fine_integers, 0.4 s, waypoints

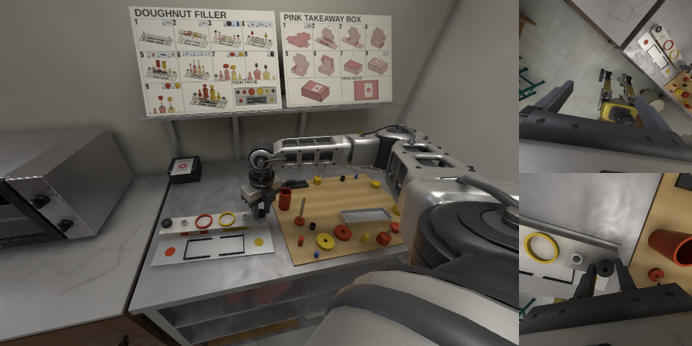R 396 -281 66, 0 0 -100, -2 -100 0, 34. L 330 200 468, 0 0 -100, 0 -100 0, 110. Base. Head -38 36. Camera 109 -53 485, 64 -49 -59, -61 -79 0
39637,-28064,6611,-31390,336,-17,3418,33004,19967,46836,31412,5,-3,11000,0,0,0,-6548,6288

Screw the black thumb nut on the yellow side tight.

39638,-28056,6611,-30911,-5445,-10,3418,33005,19969,46832,31412,6,-5,11000,0,-1,3,-6537,6275
